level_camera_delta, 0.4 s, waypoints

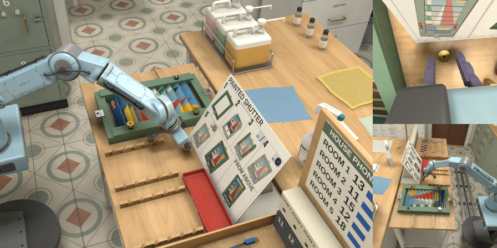R 6 1083 1116, 41 89 21, 45 0 -89, 37. Base. Camera 1968, 1 67 74, 100 -2 0

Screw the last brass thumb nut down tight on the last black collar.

R501528497499500500500 B500500500
